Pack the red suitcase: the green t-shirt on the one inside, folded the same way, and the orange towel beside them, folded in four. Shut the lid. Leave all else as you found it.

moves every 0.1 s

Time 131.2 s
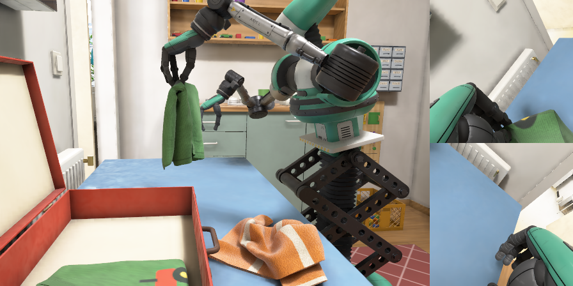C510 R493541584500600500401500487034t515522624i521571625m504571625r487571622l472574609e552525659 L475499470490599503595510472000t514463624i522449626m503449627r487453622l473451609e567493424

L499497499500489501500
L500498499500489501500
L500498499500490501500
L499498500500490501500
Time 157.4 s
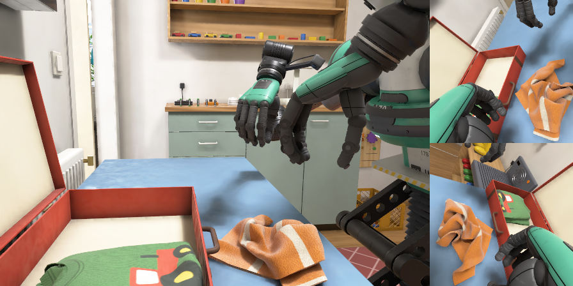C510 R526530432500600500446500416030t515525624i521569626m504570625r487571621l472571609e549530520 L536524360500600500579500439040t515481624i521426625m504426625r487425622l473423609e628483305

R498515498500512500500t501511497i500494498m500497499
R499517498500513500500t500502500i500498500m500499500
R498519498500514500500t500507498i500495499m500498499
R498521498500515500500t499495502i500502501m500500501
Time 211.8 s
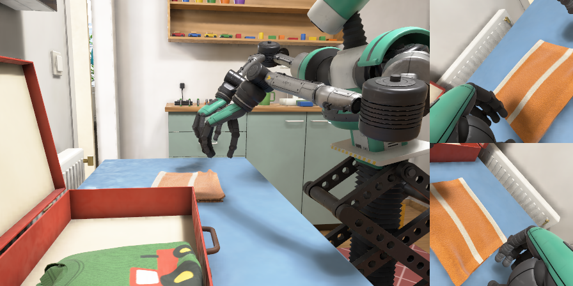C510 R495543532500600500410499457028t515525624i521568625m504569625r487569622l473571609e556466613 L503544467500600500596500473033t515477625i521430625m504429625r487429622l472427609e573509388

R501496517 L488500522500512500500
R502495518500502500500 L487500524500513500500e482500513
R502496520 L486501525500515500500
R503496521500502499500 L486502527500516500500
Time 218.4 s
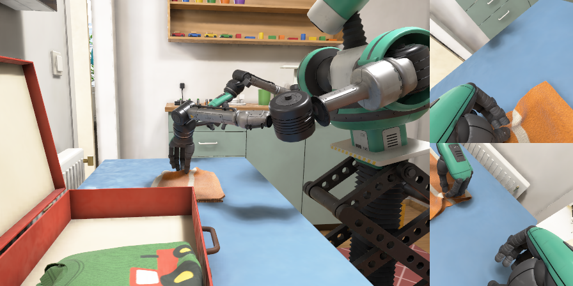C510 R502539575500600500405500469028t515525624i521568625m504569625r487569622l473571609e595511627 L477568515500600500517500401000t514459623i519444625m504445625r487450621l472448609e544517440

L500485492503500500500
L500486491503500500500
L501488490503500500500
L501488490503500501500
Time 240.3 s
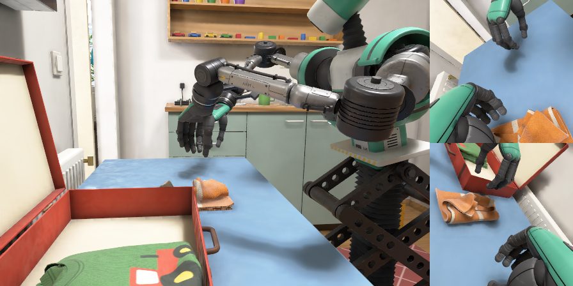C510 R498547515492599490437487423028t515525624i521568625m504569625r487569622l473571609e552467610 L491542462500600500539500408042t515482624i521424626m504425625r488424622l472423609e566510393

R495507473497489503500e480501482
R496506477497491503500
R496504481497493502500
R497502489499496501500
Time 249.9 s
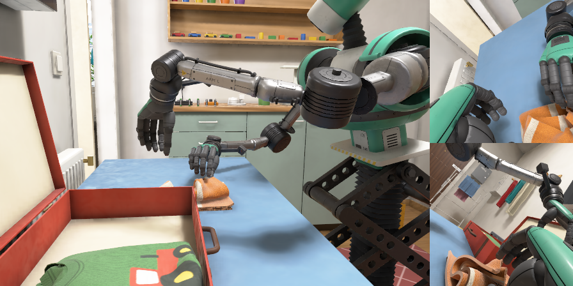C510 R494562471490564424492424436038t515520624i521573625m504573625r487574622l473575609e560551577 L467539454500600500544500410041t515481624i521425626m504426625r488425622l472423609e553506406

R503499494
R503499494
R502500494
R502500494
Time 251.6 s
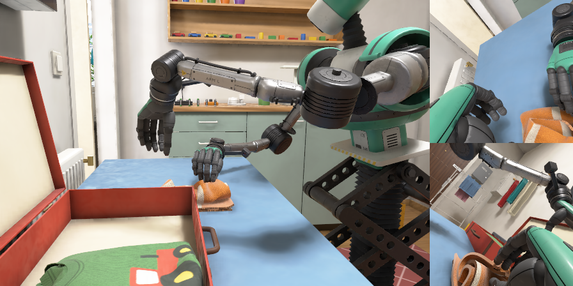C510 R497563466490564424492424436017t515530624i521562625m504562625r487561622l472565609e561552575 L467539454500600500544500410041t515481624i521425626m504426625r488425622l472423609e553506406

Rt500504500i500495500m500495500r500494500l500494500
Rt500505500i500494500m500495500r500494500l500494500
Rt500505500i500494500m500495500r500494500l500494500
Rt500505500i500494500m500495500r500494500l500494500
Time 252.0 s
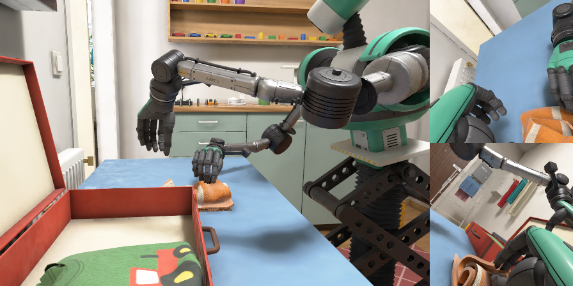C510 R497563466490564424492423436006t515535625i521556626m504556626r487554622l472557610e561552575 L467539454500600500544500410041t515481624i521425626m504426625r488425622l472423609e553506406

Rt500506500i500493499m500495500r500494500l500494500
Rt500506500i500492499m500494500r500495499l500494500
Rt500508499i500492498m500494499l500495500
Rt501512496m500497498
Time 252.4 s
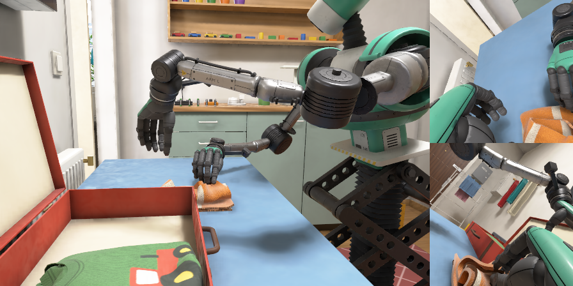C510 R497563466490564424492423436002t515535626i521553626m504551627r487547621l472550610e561552575 L467539454500600500544500410041t515481624i521425626m504426625r488425622l472423609e553506406

Rt503528489i498484494m501492496
Rt505541479i497476489m501489493
Rt506545475i497473487m501487493
hold
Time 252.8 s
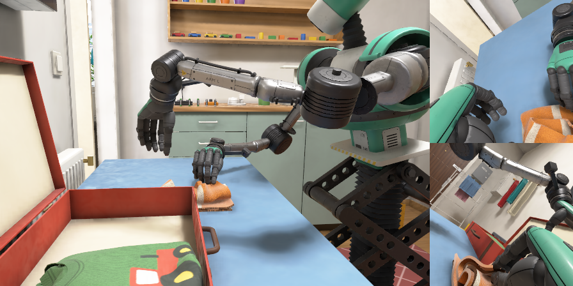C510 R497563466490564424492423436000t514538625i521553626m504551626r487547621l472549610e561552575 L467539454500600500544500410041t515481624i521425626m504426625r488425622l472423609e553506406

Rt507543476i497474487
hold
hold
R501498501501500500500e496495506
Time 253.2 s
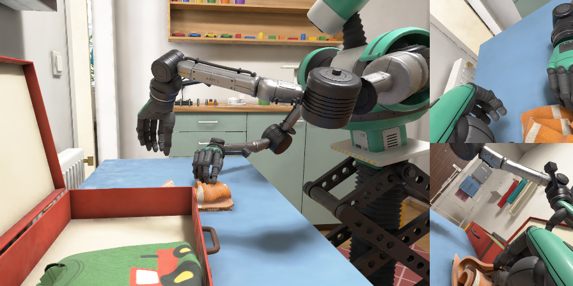C510 R497563466490564424492423436000t514540625i522554627m502551626r487547621l472549610e561552575 L467539454500600500544500410041t515481624i521425626m504426625r488425622l472423609e553506406

R502495503503499499500e494493509
R503492505504499499500e493491511
R504491505505499499500e493491511 L500500500
R504491505505499500500e491489513
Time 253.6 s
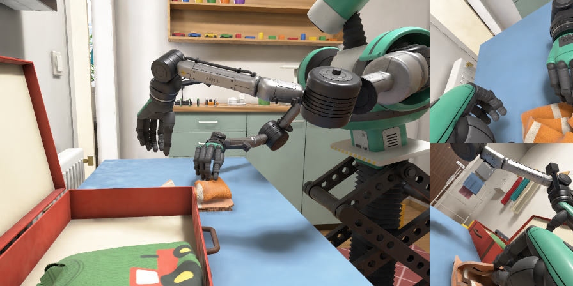C510 R498560468492569428492427432000t514540625i522554627m502551626r487547621l472549610e558549579 L467539454500600500544500410041t515481624i521425626m504426625r488425622l472423609e553505406

R505490505506498500500e490488513
R505489506506498500500
R505488507507498499500 L500499500
R506489507508498499500
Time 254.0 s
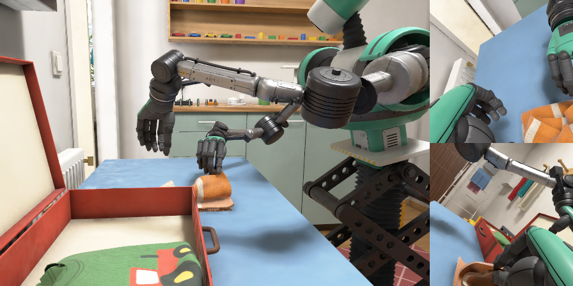C510 R500557470494575434493434425000t514540625i522554627m502551626r487547621l472549610e555544584 L467539454500600500544500410041t515481624i521425626m504426625r488425622l472423609e553505406

R505488507509497499500
R505489507509497499500
R505490507508498499500
R505491506508498500500
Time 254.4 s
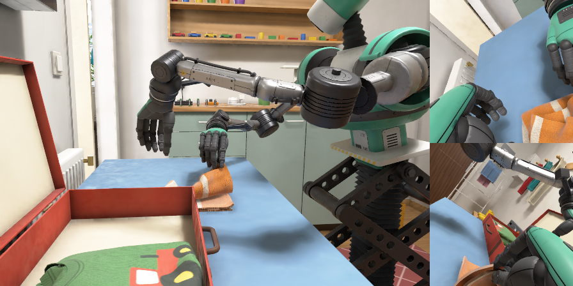C510 R502553473497582443495443418000t514540625i522554627m502551626r487547621l472549610e550538588 L467539454500600500544500410041t515481624i521425626m504426625r488425622l472423609e553505406

R505492506507498500500
R504493505506498500500
R503495505505499499500t507542476
hold
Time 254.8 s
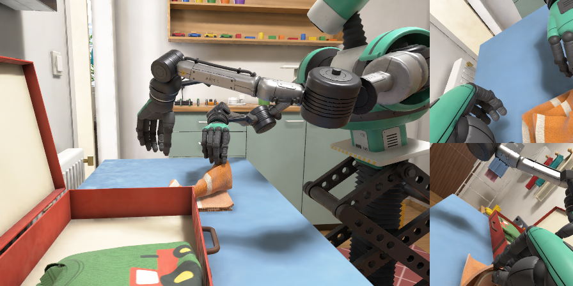C510 R504551476498586450496450414000t513540625i522553627m501551626r487547621l472549610e548534590 L467539454500600500544500410041t515481624i521425626m504426625r488425622l472423609e553505406

R501498501
R501499500
hold
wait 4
L501500502498501500500t500499500i500502500m500501500r500502500l501503500
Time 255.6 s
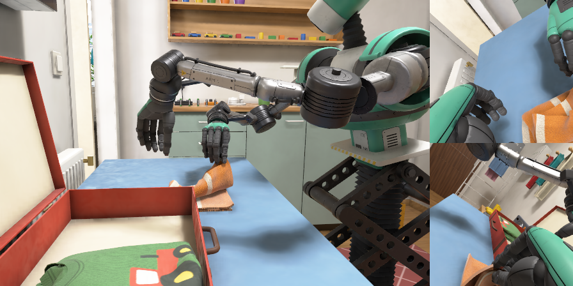C510 R504551476498586450496450414000t513540625i522554627m501551626r487547621l472549610e548533590 L467539454500600500544500410041t515481624i521425626m504426625r488425622l472423609e553505406

R501500500499499501500 L502500504496502499500t500493499i500505499m500502499
R501500501497499501500 L502500506494503498500t500498500i500502500m500501500r500502500l500502500
R500500501496500500500 L502501507493503498500t500493499i500504499m500503499
R500500501496501500500 L503503508492504497500t500502500i500499500m500501500
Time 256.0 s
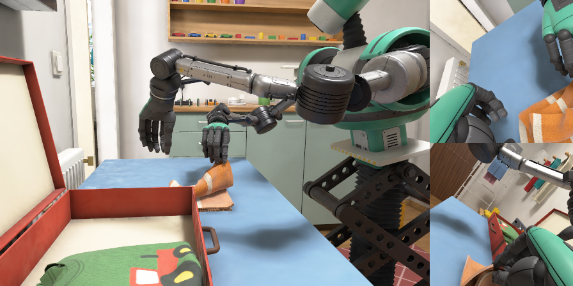C510 R504550476498585447497447415000t513540625i522554627m501551626r487547621l472549610e549534591 L468540455502600493540493409034t515477624i521429625m504427625r488427622l472425609e551504408

R501500501497500500500 L503505508492504497500
R501500501496500500500 L503507508491505497500t500503501
R500500501496500500500 L503508509491505497500
R500501501495500500500 L504510510490505497500
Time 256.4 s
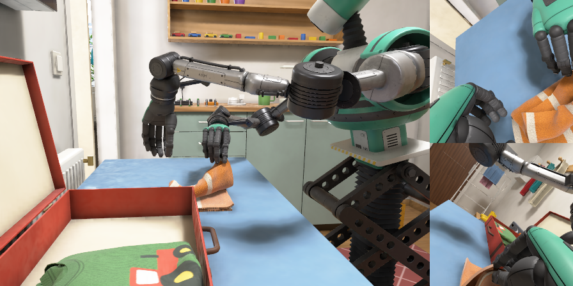C510 R504551476498581442497442419000t513540625i522554627m502551626r487547621l472549610e551536591 L469543459506598479533479408036t515479625i521428625m504428625r488427622l472425609e548502413

R500500501495500501500 L503511509490505497500
R501501501495500500500 L503514509489505496500
R501500501496500500500e505503502 L504515509490505496500
R501501501496500500500e505503501 L504516509490505497500
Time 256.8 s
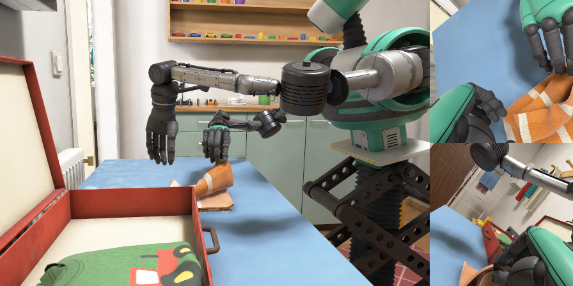C510 R504551476498578437497437423000t513540625i522554627m502551626r487547621l472549610e553539591 L471548462509593465525464410036t515478625i521428625m504428625r488427622l472425609e544501420

R500500502496500501500e505504501 L503516508491505497500
R501500501495500500500e506506499 L503516507492504498500
R500501501496500500500 L503517506495502498500
R500500500496500500500 L503519505497501499500
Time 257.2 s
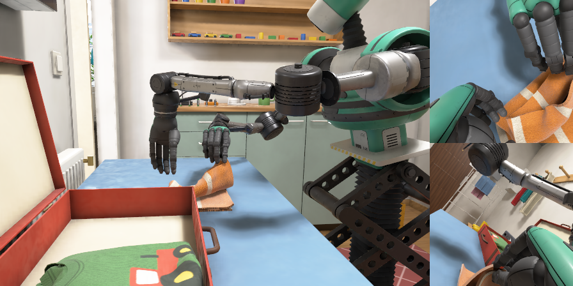C510 R504551477497574432497432426000t514540625i522554627m502551626r487547621l472549610e555540591 L472555464510589456520455413036t515478625i521428625m504428625r488427622l472425609e543502426

R501500500497500500500 L503522504
R501500501497500500500 L502522504
L501519503
R500501500498499500500 L501512500
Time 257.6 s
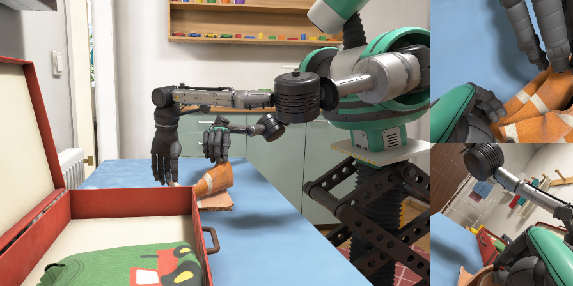C510 R504551477497571430497430429000t514540625i522554627m502551626r487547621l472549610e557542591 L472563465510589455520454413036t515478625i521428625m504428625r488427622l472425609e543506427

R500500500 L502505497
R500499500500500500500 L501501494
L501501494
L501501495
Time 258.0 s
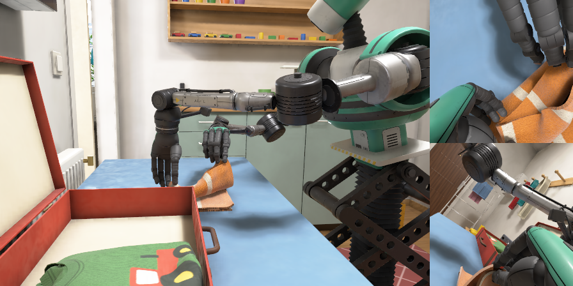C510 R504551477497571430497429429000t514540625i522554627m502551626r487547621l472549610e557542590 L473564463510589456520454413036t515478625i521428625m504428625r488427622l472425609e543507426

R501500500 L501501495
L501501495
L501501495
L501501497
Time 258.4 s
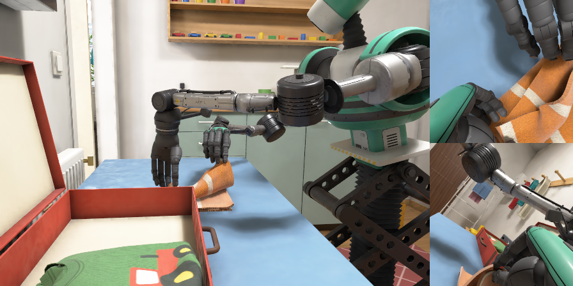C510 R504551477497571430497429429000t514540625i522554627m502551626r487547621l472549610e557542590 L473565461510589456520454413036t515478625i521428625m504428625r488427622l472425609e544507425

hold
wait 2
L501499499t500494499i500504500m500504500r500505500l500505500
L501498499t500494499
L501498498t500495500i500504500m500504500r500505500l500505500
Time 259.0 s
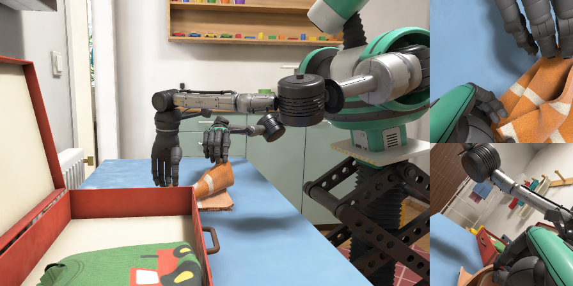C510 R504551477498571430497429429000t514540625i522554627m502551626r487547621l472549610e557542590 L473565461510589456520454413029t515474624i521431625m504431625r488431622l472429609e544508424

L501498498t500497500i500504500m500504500r500505500l500505500
L501499498i500504500m500504500r500505500l500505500
L501500498t500497500i500504500m500504500r500505500l500506500
L501501497t500497500i500504500m500504500r500505500l500506500
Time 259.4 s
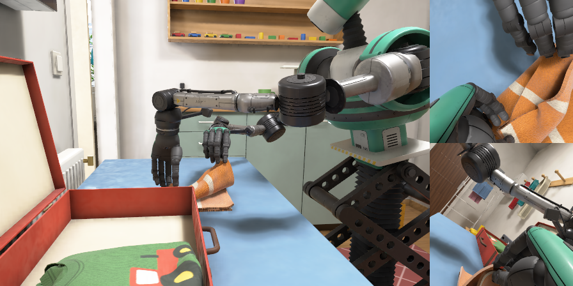C510 R504551477498571430497429429000t514540625i522554627m502551626r487547621l472549610e557542590 L473565460510589456520454413021t515471624i521435625m504436625r488437622l472435609e544508423

L500501497t500497500i500504500m500504500r500505500l500506500
L500501497t499497500i500504500m500504500r500505500l500506500
L500501498t499496500i500505500m500504500r500505500l501506500
L501501497t500496500i500505500m500504500r500505500l501506500
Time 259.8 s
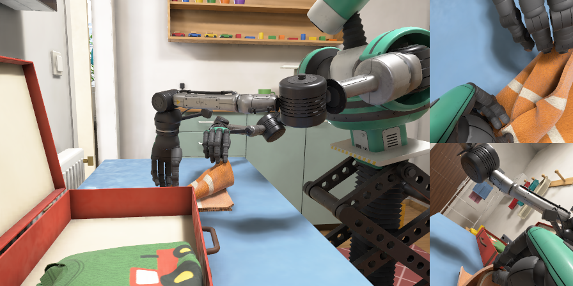C510 R504551477498571430497429429000t514540625i522554627m502551626r487547621l472549610e557542590 L473565459510589456520454413012t515467624i521441625m504441625r488443622l472443609e545508423

Lt500496500i500505500m500504500r500505500l500506500
L501500498t500496500i500505500m500505500r500505500l500506500
Lt500496500i500505500m500505500r500505500
L500500500t500495500i500505500m500505500r500505500
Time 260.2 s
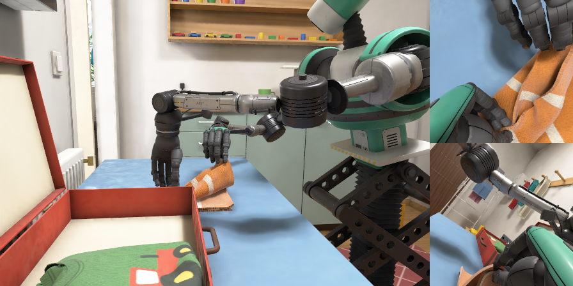C510 R504551477498571430497429429000t514540625i522554627m502551626r487547621l472549610e557542590 L474565458510589456520454413004t515464625i521446626m504445626r487449622l472450610e545508422

Lt500494500i500506499m500506500r500504500
Lt500493499i500507498m500506499
Lt500495499i500503499m500503499
Lt502479493i499511496m500507496
Lt504465484i497519492m501511494
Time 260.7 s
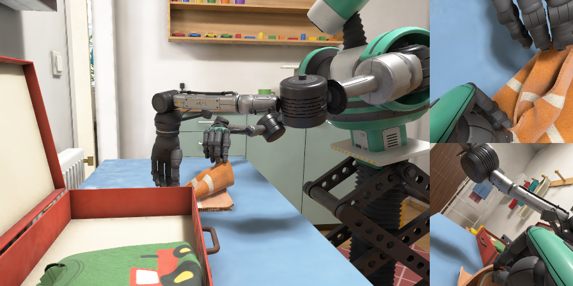C510 R504551477498571430497429429000t514540625i522554627m502551626r487547621l472549610e557542590 L474566458510589456520454413001t515464626i522448626m504448627r487453622l473451610e545508422

Lt506456475i497525488m501514492
Lt506456475
hold
hold
hold
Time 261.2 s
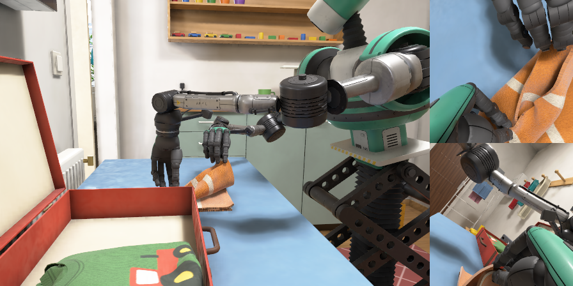C510 R504551477497571430497429429000t514540625i522554627m502551626r487547621l472549610e557542590 L474566459510589456520454413000t516462625i521449626m509448626r487453622l473451610e545508422

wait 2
L500497500502500501500e500496496
L499493501504500501500
L498490502506499501500
L498490503507499501500
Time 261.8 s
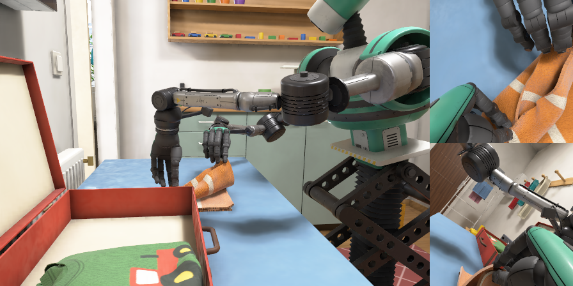C510 R504551477497571430497429429000t514540625i522554627m502551626r487547621l472549610e557542590 L473563459509591460520459411000t516462625i521449626m509448626r487453622l473451610e545507421

L498490503507499502500
L497488504508499502500
L496488504508499502500
L495487504508499502500t505457476
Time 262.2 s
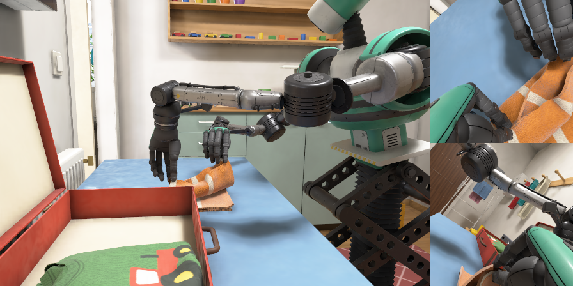C510 R504551477498571430497429429000t514540625i522554627m502551626r487547621l472549610e557542590 L472560461508595468522467408000t516462625i521449626m509448626r487453622l473451610e546507419

L496489505508498502500
L495489505508498502500
L496491506507499502500
L495491506507499502500
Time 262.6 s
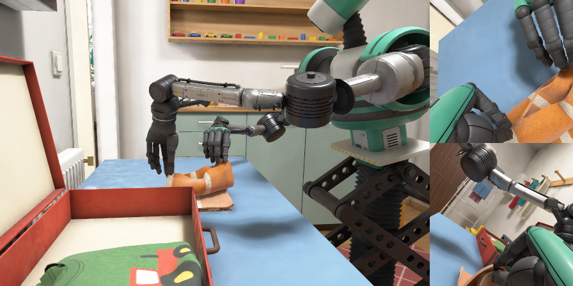C510 R504551477498571430497429429000t514540625i522554627m502551626r487547621l472549610e557542590 L470556463506598479525478406000t516461625i521449626m509448626r487453622l473451610e547507418

L496493505506499502500
L496494504505499501500
hold
Li497525487
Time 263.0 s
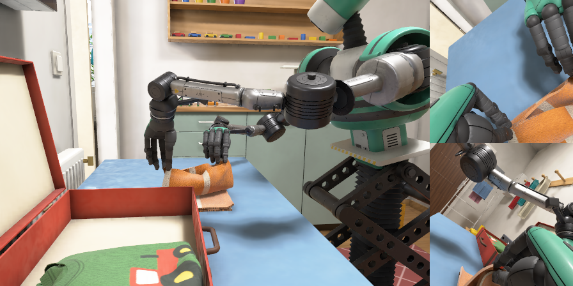C510 R504551477497571430497429429000t514540625i522554627m502551626r487547621l472549610e557542590 L468553465504599486527486405000t516461625i521449626m509448627r487453622l473451610e547507418

hold
hold
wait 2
R500498500501500500500 L499498503501499501500
R500497501503500500500 L497496505502499502500
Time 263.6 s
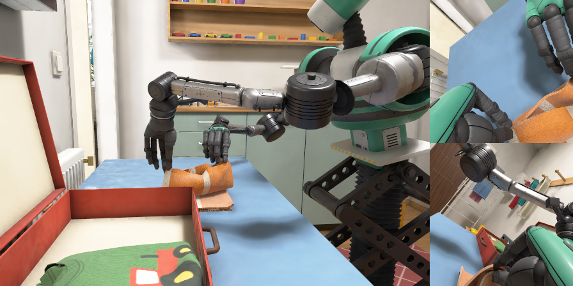C510 R504551477498571430497430429000t514540625i522554627m502551626r487547621l472549610e557542590 L468553466503599487527487405000t517461625i522448626m509447627r487453622l473451610e547507418

R501496502504500500500 L496494508502499503500
R501496503505500500500 L496493509503499503500
R501495503505500500500 L495493511503498503500
R501495504506500500500 L495493511503498503500
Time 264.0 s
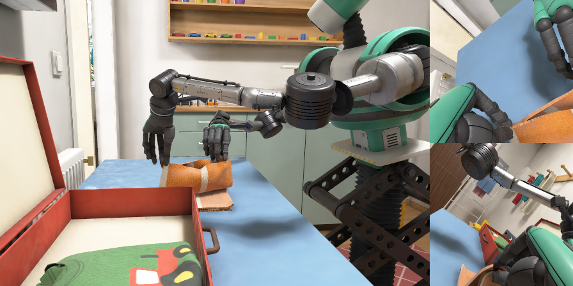C510 R504549478497576435497435424000t514540625i522554627m502551626r487547621l472549610e555539592 L466550470500600491530492405000t517461625i522448626m509447627r487453622l473451610e546508418

R502495506507500500500 L495494512503498503500
R501495507507499500500 L495494513504498504500
R501495508507499500500 L496495515504498504500
R501497509508500500500 L497497515504498504500
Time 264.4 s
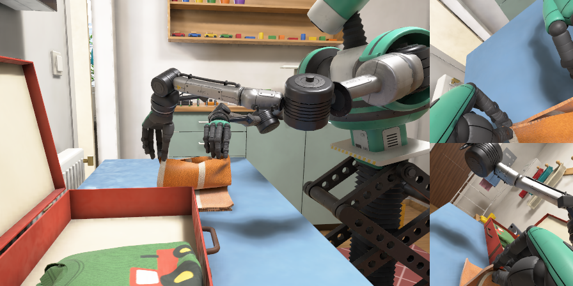C510 R505548480498581442497442419000t513540625i522554627m501551626r487547621l472549610e552535595 L464548475496600495532497405000t517461625i522448626m509447627r487453622l473451610e546508419

R501496510508500500500 L497498516503498503500
R500497511508500500500 L497499517501498502500
R500498513507500499500 L497499518
R500499514506500499500 L497500518500499501500e495496508
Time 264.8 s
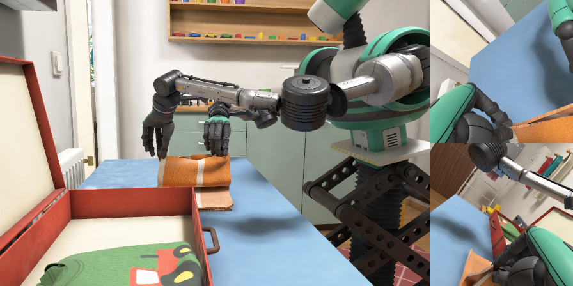C510 R505547486498587451496451413000t513540625i522554627m501552626r487547621l472549610e551530598 L462548482493600497535500406000t517461625i522448626m509447627r487453622l473451610e545509422

R500499516506500499500 L498499518500498501500e496496508
R500499517505500500500 L498499517
R500499519505499500500 L499499517500499502500
R501501520505499500500 L499500517500499502500
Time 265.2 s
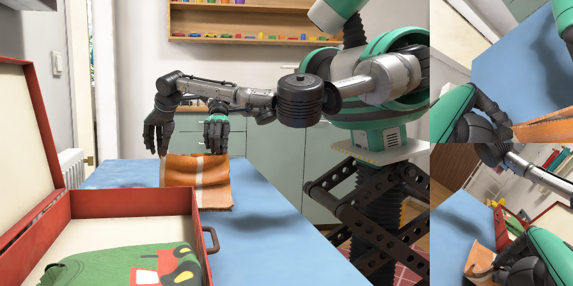C510 R505547493498591458497458409000t513540625i522554627m501552627r487547621l472549610e552527602 L462548489491600497536500407000t517461625i522448626m509447627r487453622l473451610e544508426

R500500520505500500500 L499500516
R499499519504500500500 L498499515500499501500
R499500519504500499500 L499499513
R500501518504500499500e504490510 L500499513500499501500
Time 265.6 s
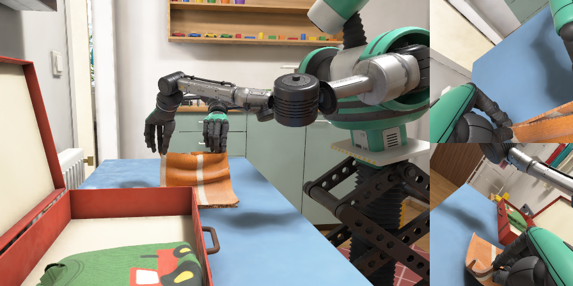C510 R504548501498593463496463407000t513540625i522554627m501552627r487547621l472549610e554524606 L461548495491600497538500407000t517461625i522448626m509447627r487453622l473451610e543508429

R500501516 L500500511
R500500513503499500500 L500500509500499501500
R500500508 L499499506
hold
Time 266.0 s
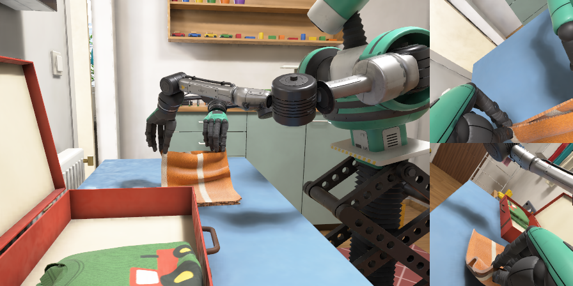C510 R504548506499594466497466406000t513540625i522554627m501552627r487547621l472549610e555521609 L461548499490599496538500408000t517461625i522448626m509447627r487453622l473451610e542508431

hold
R501500500 L500500499
hold
R502500498 L500500498500500500500
R502500495502500500500 L501499495
R502500492503500500500 L501500491501501499500
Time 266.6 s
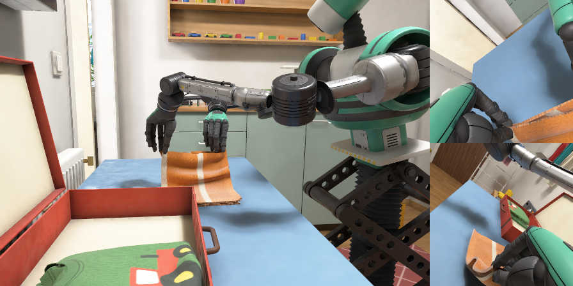C510 R504548505499594467497467406000t513541625i522554627m501552627r487547621l472549610e555521608 L461548498490599496538500408000t517461625i522448626m509447627r487453622l473451610e542508431

R503500490504499500500 L502500489
R503501488504499500500 L502501488501501499500
R503501487505499500500 L502501487501501499500
R503502487505499500500 L502502486501502499500
